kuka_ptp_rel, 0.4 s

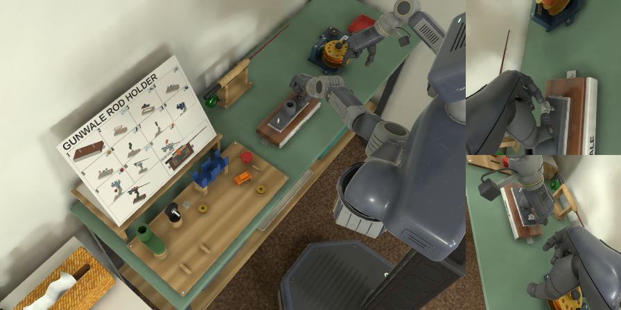R joints 93 57 -73 89 86 -83 -57, 404 -420 158, 0 0 -100, 71 71 0, 42, tips 15 8 125, 15 86 126, 6 43 75, -10 40 66, -21 39 60. L joints 106 -65 -92 38 -85 -29 -15, 511 -255 46, 31 21 -93, -64 77 -4, 9, tips 17 -29 107, 18 -62 108, 7 -44 68, -10 -42 60, -21 -40 54. Torso joints 644. Base. Camera 22 683 1252, 35 -42 -83, -77 -64 0

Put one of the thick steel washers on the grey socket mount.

R: PTP_REL {A1 -0.13, A2 0.09, A3 0.19, A4 0.10, A5 0.02, A6 -0.14, A7 0.22}
R: GRIP(42.1)
L: PTP_REL {A1 0.01, A2 -0.10, A3 0.30, A4 0.15, A5 0.03, A6 0.10, A7 -0.37}
L: GRIP(5.4)
SET_torso({t1 -7.9})
